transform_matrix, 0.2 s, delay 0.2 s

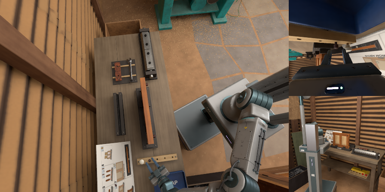R 632 36 65, 13 -83 -54, 99 16 -1, 34. Base. Camera 602 -89 1072, -14 -26 -96, -88 47 0
matrix: -0.093 0.988 0.126 0.632 0.531 0.156 -0.833 0.036 -0.842 -0.011 -0.539 0.065; gripper: 0.034
base: 0.000 0.000 0.000

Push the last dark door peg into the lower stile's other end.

matrix: -0.093 0.988 0.126 0.631 0.528 0.157 -0.835 0.033 -0.844 -0.011 -0.536 0.050
